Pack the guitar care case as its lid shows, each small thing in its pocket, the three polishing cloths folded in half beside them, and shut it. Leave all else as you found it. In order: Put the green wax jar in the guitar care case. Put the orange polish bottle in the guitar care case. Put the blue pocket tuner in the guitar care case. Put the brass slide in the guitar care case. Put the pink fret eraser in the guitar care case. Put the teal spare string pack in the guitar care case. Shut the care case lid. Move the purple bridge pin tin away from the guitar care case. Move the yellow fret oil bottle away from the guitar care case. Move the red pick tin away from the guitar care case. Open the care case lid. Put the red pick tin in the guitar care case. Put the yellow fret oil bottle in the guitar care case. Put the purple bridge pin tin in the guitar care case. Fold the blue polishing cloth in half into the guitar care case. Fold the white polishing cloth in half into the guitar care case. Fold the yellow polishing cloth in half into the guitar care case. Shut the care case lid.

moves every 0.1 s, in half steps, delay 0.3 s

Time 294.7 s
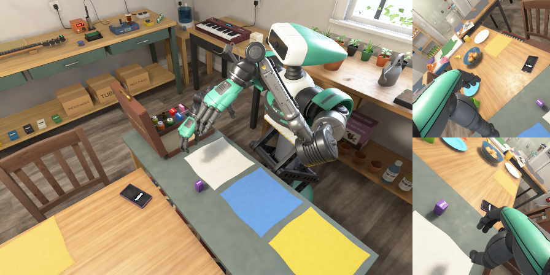C543 R474702445500600500432500427044t515517624i523576625m506576625r490540566l479540559e497695537 L500619394499600500588501547096t515512623i521394624m504394625r487393622l472396602e572634379

R524522416499512502500e511492429
R518530430500510500500e502482450
R511534448e499484469
R505530465497502500500
R503520480497502500500
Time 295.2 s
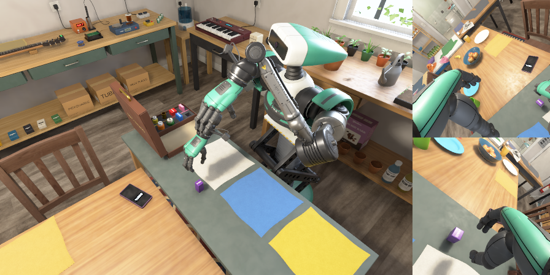C543 R480707421500600500423500436044t515517624i523576625m506576625r490540566l479540559e499692516 L501619394499600500588501547096t515512623i521394624m504394625r487393622l472396602e572634379

R503512490
hold
hold
hold
R499504502
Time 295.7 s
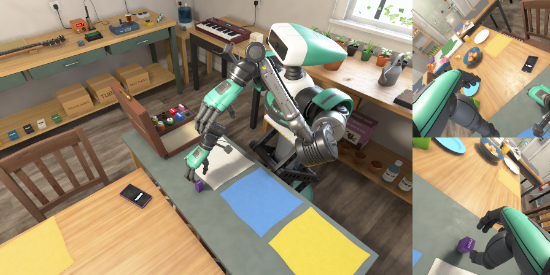C543 R481712416500600500422500437044t515517624i523576625m506576625r490540566l479540559e500692512 L501619394499600500588501547096t515512623i521394624m504394625r487393622l472396602e572634379

R499510502500498500500
R500520503500496500500
R500528503502494501500
R499530502
R499530502500496500500
R500528500
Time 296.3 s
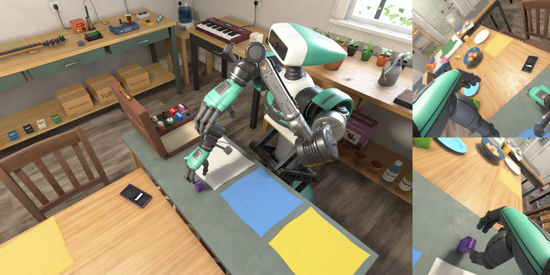C543 R481715416500600499423500436044t515517624i523576625m506576625r490540566l479540559e500693513 L501619394499600500588501547096t515512623i521394624m504394625r487393622l472396602e572634379

R500524500
R500516500
R502510501
hold
hold
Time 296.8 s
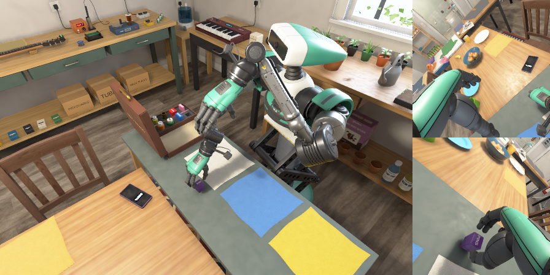C543 R481723416500600500425500434044t515517624i523576625m506576625r490540566l479540559e502696516 L500619394499600500588501547096t515512623i521394624m504394625r487393622l472396602e572634379

R500500500
hold
Rt500504500i500498500m500497500
Rt500506500i500496500m500495500
Ri500496500
Rt500504500i500496500m500495500
Rt500504500i500496500m500495500
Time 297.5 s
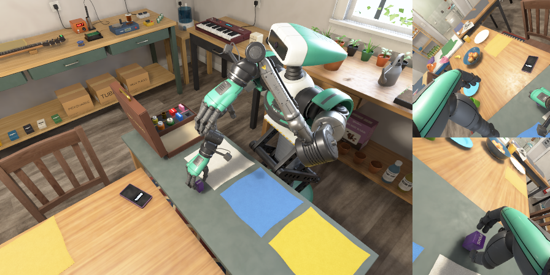C543 R481724416500600500425500434038t515520624i523574625m506574625r490540566l479540559e502696516 L500619394499600500588501547096t515512623i521394624m504394625r487393622l472396602e572634379

Ri500496500m500495500
Rt500504500i500496500m500495500
Rt500504500i500496500m500495500
Rt500499500i500496500m500501500
Rt500501500i500501500m500499500
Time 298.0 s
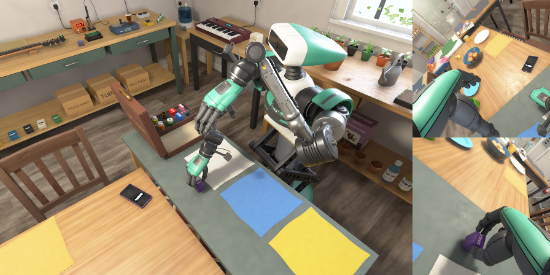C543 R481724416500600500425500434027t515525624i523568625m506567625r490540566l479540559e502696516 L500619394499600500588501547096t515512623i521394624m504394625r487393622l472396602e572634379

Rt500506499i500499500m500497499r500500499
Rt501512497i500497499m500494498r500500497l500500498
Rt501514496i499494498m500493497
Rr500500497l501500497
Ri499494499m499492498r500500497
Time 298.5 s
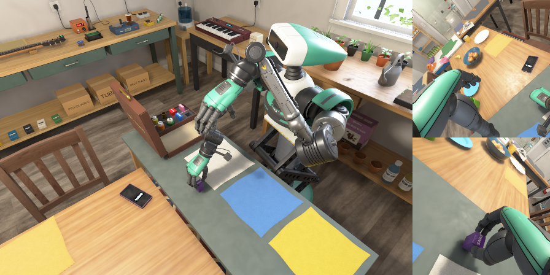C543 R481724416500600500425500434025t515526625i524567625m506566626r490540566l479540559e502696516 L500619394499600500588501547096t515512623i521394624m504394625r487393622l472396602e572634379

Rl501500498
Rr500500497l500500498
hold
Rm500493497r500501497l500500498
R500498500
R502490501r500501498l500501498
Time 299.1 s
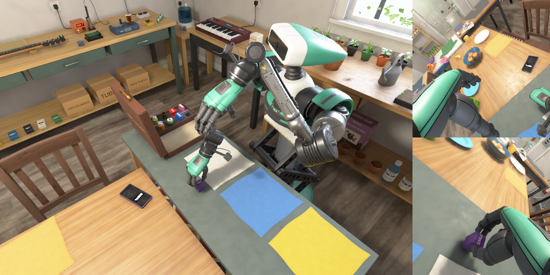C543 R481724416500600500425500434023t515527624i523566625m506565626r490540560l479540555e502696516 L501619394499600500588501547096t515512623i521394624m504394625r487393622l472396602e572634379

R503480503
R503464505t500513497r499501498
R505450509
R504440521r500501499l500501499e484478507
R500436536
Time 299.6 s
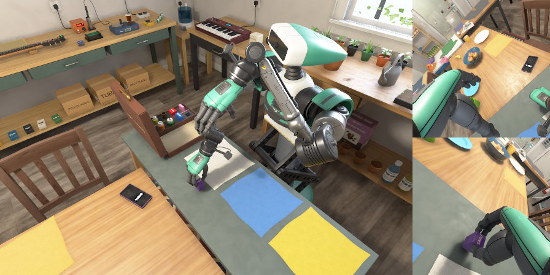C543 R482720417500600500425500434023t515527624i523566625m506565626r490541557l479541552e501695516 L500619394499600500588501547096t515512623i521394624m504394625r487393622l472396602e572634379

R492448558
R487466574501502498500
R480482586
R477490592
R476494596500502500500
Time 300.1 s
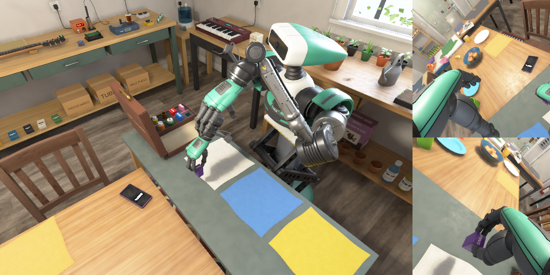C543 R481707427500600500425499434023t515527624i523566625m506565626r490542556l478542551e498692520 L501619394499600500588501547096t515512623i521394624m504394625r487393622l472396602e572634379

R475494598e499498591
R475492598503502500500e503490592
R476492596503502500500e509488592
R476492596
R476496596501502498500
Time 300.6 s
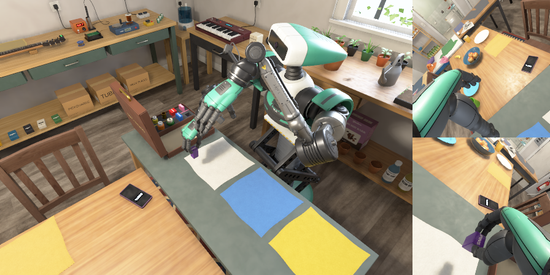C543 R474704454500600500424500435023t515527624i523566625m506565626r490542556l478542551e496692547 L500619394499600500588501547096t515512623i521394624m504394625r487393622l472396602e572634379

R476494596
R478494598500502500500
R480494599
R484496597
R491500585
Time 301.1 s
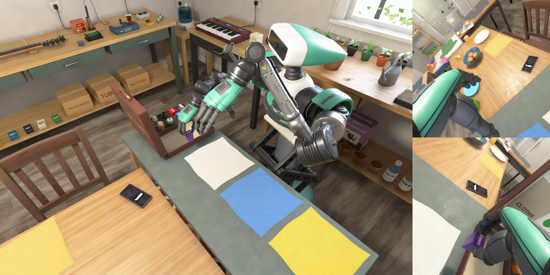C543 R467702480500600500423500437023t515527624i523566625m506565626r490542556l478542551e503687573 L500619394499600500588501547096t515512623i521394624m504394625r487393622l472396602e572634379

R494500572e547410576
R494500565e546366568
R496500553
R499500543503498500500e539334521
R496498546e541396507
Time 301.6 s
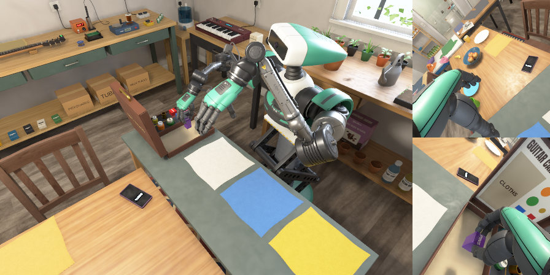C543 R464702501500600499422500437023t515527624i523566625m506565626r490542556l478542551e514671592 L500619394499600500588501547096t515512623i521394624m504394625r487393622l472396602e572634379

R495500547
R495502560
R495502580
R493502595
R492504596
